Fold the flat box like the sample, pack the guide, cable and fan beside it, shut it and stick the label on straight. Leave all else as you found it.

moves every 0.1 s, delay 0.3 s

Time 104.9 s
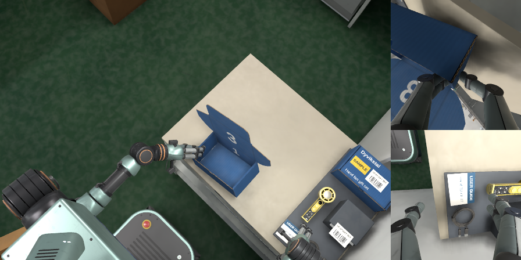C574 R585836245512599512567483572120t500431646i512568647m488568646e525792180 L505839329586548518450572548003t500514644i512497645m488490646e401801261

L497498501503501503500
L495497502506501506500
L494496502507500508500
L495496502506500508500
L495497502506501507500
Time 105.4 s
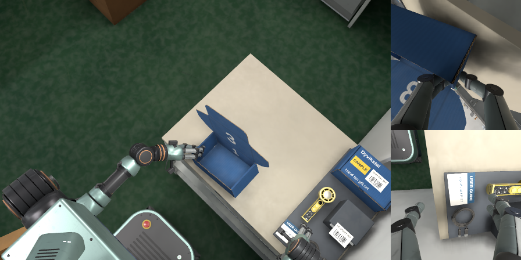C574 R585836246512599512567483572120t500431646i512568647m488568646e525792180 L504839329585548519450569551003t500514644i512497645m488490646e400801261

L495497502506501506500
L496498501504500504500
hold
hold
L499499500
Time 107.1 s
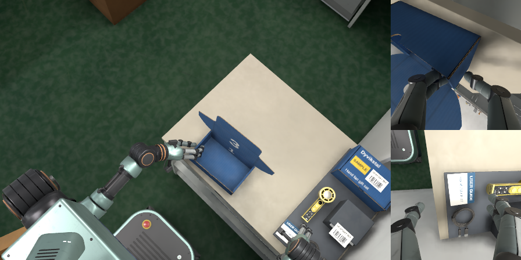C574 R585836245512599512567483572120t500431646i512568647m488568646e525792180 L502838331578557524441555559025t500524645i512485645m488480646e403800258

hold
L500499499i500499500
hold
hold
L499498500
L498494500499500499500
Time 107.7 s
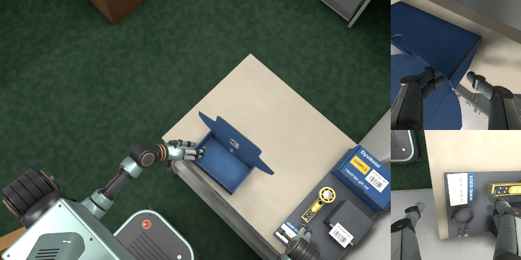C574 R585836245512599512567483572120t500431646i512568647m488568646e525792180 L502838331578557524441555559040t500529645i512472647m488472646e403800257

L496491500498500498500
L494488500498500497500
L492485501498500497500
L491479503497500497500
L490475504497500497500
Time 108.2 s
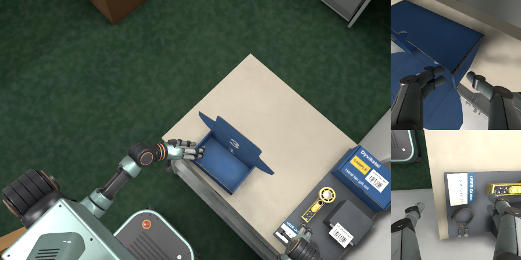C574 R585836245512599512567483572120t500431646i512568647m488568646e525792180 L501835331579556523442557558040t500529645i512472647m488472646e402800258

L490475505498500497500
L489478505495499498500
L489484506482497501500
L490490507468496504500
L491494508460495506500
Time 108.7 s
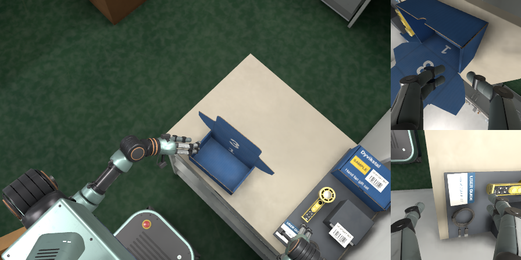C574 R585836245512599512567483572120t500431646i512568647m488568646e525792180 L497824332582553521445563555040t500529645i512472647m488472646e396801261

L491497508459495507500
L491497507457494507500
L491497506457494507500
L491497506457494507500
L491498507457494507500
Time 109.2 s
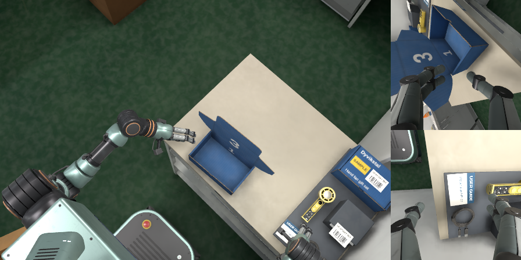C574 R585836246512599512567483572120t500431646i512568647m488568646e525792180 L492821335576564491436576506040t500529645i512472647m488472646e391800285

L492499507458495506500
L493500506458495506500
L493500505458494507500
L494500504461495506500
L496500502475497504500
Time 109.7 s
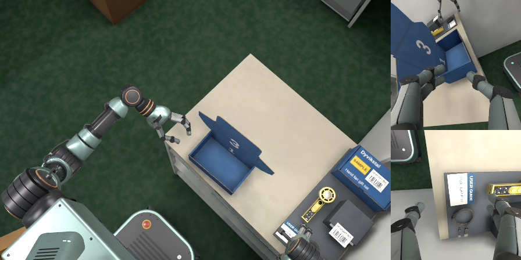C574 R585836246512599512567483572120t500431646i512568647m488568646e525792180 L488820338571554455430553452040t500529645i512472647m488472646e393795306

L498499500
R499499499 L499499499
hold
R498501499501501499500t500503500i500497500m500498500
R495511495506507497500t500504501i500496501m500496501
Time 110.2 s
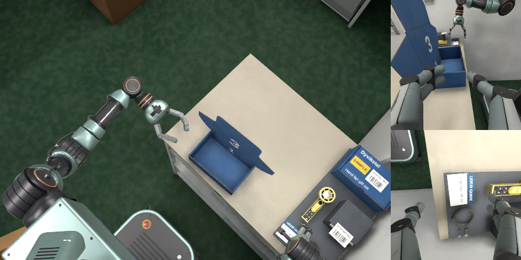C574 R585836246512599512567483572120t500431646i512568647m488568646e525792180 L486820340571530437431513429040t500529645i512472647m488472646e398792312

R491521491512514495500t500502500i500498500m500498500
R490525489515517494500t500504501i500496501m500496501
R491524490516517494500t500500499i500500499m500500499
R493522493516517494500i500501500m500501500
R495519496514516494500
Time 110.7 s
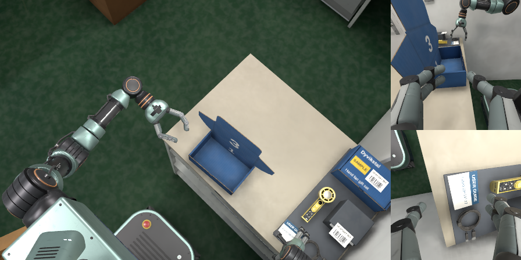C574 R583842244519596521575472561114t500434646i512565647m488565647e521793173 L486820340571531437431514429040t500529645i512472647m488472646e398792312

R497517498509510496500t500499500i500501500m500501500
R499515499
R500513500
R498512500
R495508502500501501500m500497501
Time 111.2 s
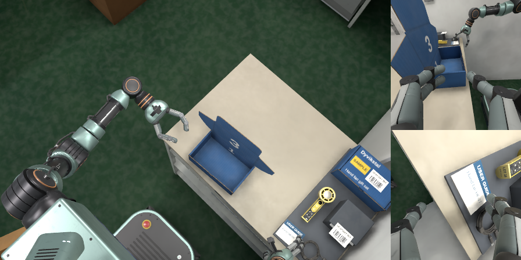C574 R580853242534587535583455533115t500434645i512566647m488566647e510793161 L486820340571531437431514429040t500529645i512472647m488472646e398792312

R491503506500502501500
R487502509500502502500m500495502
R486501511500502502500m500493502
R486501511500502502500i500497501m500491503
R487500509500501502500m500490503
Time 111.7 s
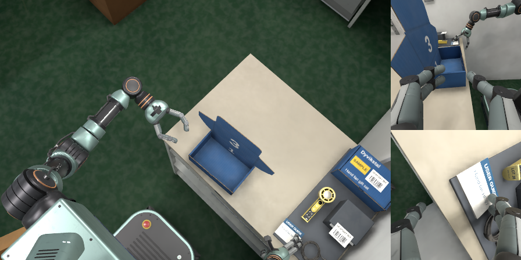C574 R579856243535587535583454531118t500434645i512567646m488570645e506795163 L486820340571531437431514429040t500529645i512472647m488472646e398792312

R491500505500500502500i500496501m500489503
Rm500489503
R498495500m500488503
R498488500498499502500m500488503
R498483501494494504500i500499500m500490502
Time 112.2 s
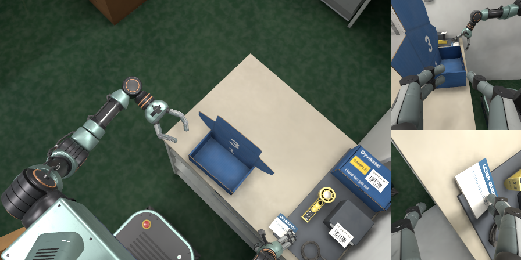C574 R573856248536587535584454528117t500433645i512567646m488570646e501797168 L486820340571531437431514429040t500529645i512472647m488472646e398792312

R499479504488487506500i500501500m500497501
R498478509484483507500m500505499
R496478514482481508500m500507499
R496485517483483509500
R499492520484486510500m500503499
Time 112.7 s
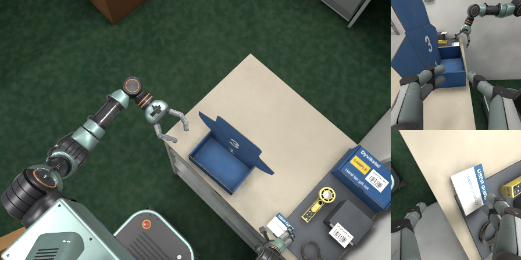C574 R573849249526592528583463542111t500434646i512564647m488558648e505797170 L486820340571531437431514429040t500529645i512472647m488472646e398792312

R506499527485490511500
R512502532487493511500
R509502522493496507500
hold
hold
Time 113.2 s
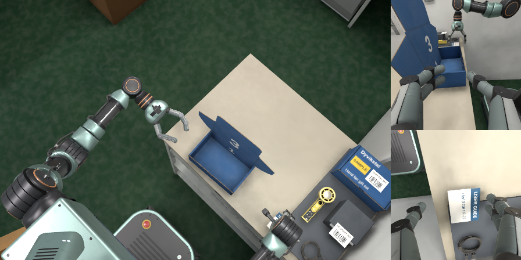C574 R572844258506600506573491568114t500434646i512565647m488565647e514798198 L486820340571531437431514429040t500529645i512472647m488472646e398792312

R499499497500500499500
hold
hold
hold
hold
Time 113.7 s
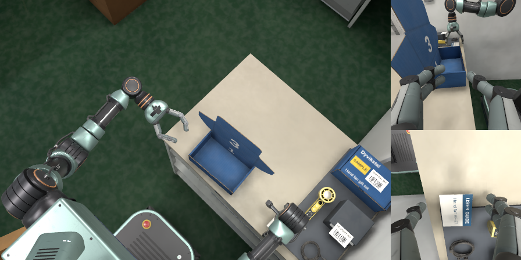C574 R574845264500600500570500571114t500434646i512565647m488565647e518795208 L486820340571531437431514429040t500529645i512472647m488472646e398792312

hold
L500499498
R499499499 L500499498
hold
hold
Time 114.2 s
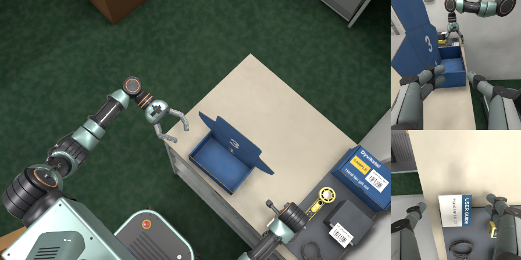C574 R575845264500600500570500571114t500434646i512565647m488565647e518795208 L486820340571531437431514429040t500529645i512472647m488472646e398792312

R499506499t500505500i500497500m500497500
R499513498t500513500i500489500m500489500
R499513498i500489500m500489500
R500507499t500508500i500489500m500489500
R500503499t500504500i500489500m500489500
R499500499t500504500i500489500m500489500
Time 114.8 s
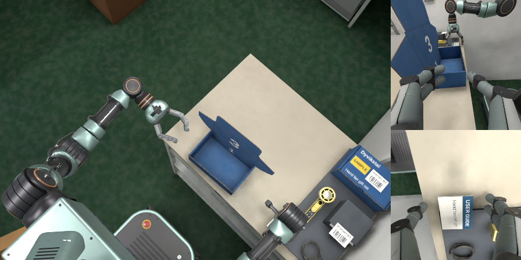C574 R574848264500600500570500571105t500439646i512561647m488561647e518795208 L486820340571531437431514429040t500529645i512472647m488472646e398792312

Rt500505500i500489500m500489500
Rt500507500i500488500m500489500
Rt500508500i500495500m500495500
Rt500509500i500495500m500495500
Rt500508500i500496500
